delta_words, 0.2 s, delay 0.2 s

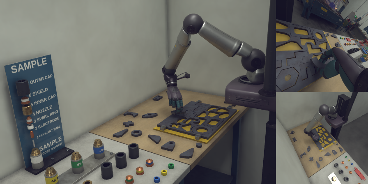R 187 663 1566, 1 100 0, 16 0 -99, 21, tips 15 29 124, 23 64 126, 7 65 125, -10 43 56, -22 42 51. Base. Camera 723, -2 33 94, 100 6 0

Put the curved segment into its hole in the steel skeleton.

R right 7 near 30 tipaway 1 ccw 29 close 15t504532486i498481493m499484493r500500500l501500500 B500500500
